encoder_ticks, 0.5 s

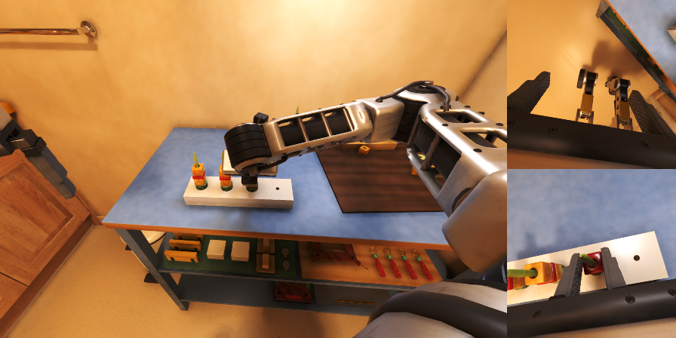R joints 86 45 -95 124 -133 97 108, 458 -203 912, 54 -30 -79, -49 -87 0, 28. L joints 110 45 -87 107 -71 101 -115, 397 169 1054, 0 0 -100, 0 -100 0, 110. Torso joints 367. Camera 116 -38 1249, 68 -34 -65, -44 -90 0
3025,2561,968,3459,534,3156,3272,28,3298,2554,1056,3271,1239,3203,742,110,367

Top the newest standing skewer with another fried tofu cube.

3029,2557,966,3471,541,3165,3284,43,3296,2556,1055,3274,1236,3200,743,110,369
